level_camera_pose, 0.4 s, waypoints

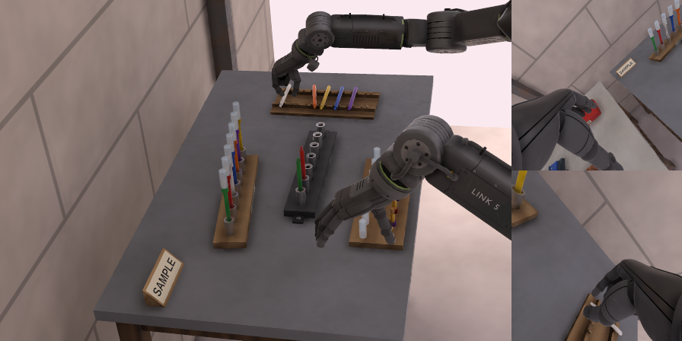R -13 1040 1876, 6 99 14, -97 3 24, 8, tips 12 24 105, 13 54 105, 5 36 62, -8 34 56, -18 33 50. L 80 812 1006, 0 100 0, 97 0 -22, 81, tips 13 10 103, 18 -89 104, 3 -90 105, -11 -90 102, -24 -88 86. Base. Camera 1929, -5 56 83, 100 9 0
R497760719506599514403503524008t500500500i500500500m500500500r500500500l500500500 L520703502500600500597500478081t500500500i500500500m500500500r500500500l500500500 B500500500

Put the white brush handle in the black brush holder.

R494766742513587548403501525008m500500499l500500499
